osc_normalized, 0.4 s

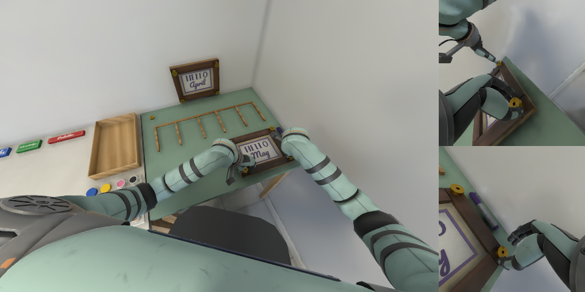R 469 -219 66, 0 0 -100, 67 -75 0, 36, tips 13 15 105, 18 63 105, 4 64 105. L 357 -31 53, 0 0 -100, -52 85 0, 18, tips 13 -23 104, 18 -53 105, 3 -55 105. Base. Head 12 53. Camera 100 15 615, 52 13 -84, 21 -98 -2

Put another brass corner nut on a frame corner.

[0.000, 0.000, 0.000, 0.000, 0.000, 0.000, 0.12, 0.000, 0.000, 0.000, 0.000, 0.000, 0.000, 0.000, 0.000, 0.000, 0.059, 0.050, 0.011, 0.000, 0.000, 0.000, 0.93, 0.000, 0.000, 0.000, 0.000, 0.000, 0.000, 0.000, 0.000, 0.000, 0.000, 0.000, 0.000, 0.000, 0.000]
